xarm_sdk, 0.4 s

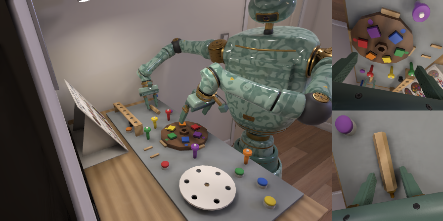R 354 -506 36, 7 33 -94, 98 -21 0, 46. L 469 -85 165, -8 -46 -89, 99 -16 0, 110. Base. Camera 1019 376 550, -59 -67 -45, -73 68 -5
right.set_servo_cartesian([353.9, -506.4, 35.9, 179.9, -19.6, 77.9])
right.set_gripper_position(353)
left.set_servo_cartesian([469.2, -85.3, 165.0, 179.9, 27.6, 80.5])
left.set_gripper_position(850)
base.move(0.0, 0.0, 0.0)

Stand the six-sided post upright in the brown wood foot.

right.set_servo_cartesian([354.6, -504.1, 31.2, 179.8, -19.6, 77.8])
right.set_gripper_position(98)
left.set_servo_cartesian([469.1, -85.4, 165.1, 179.9, 27.6, 80.5])
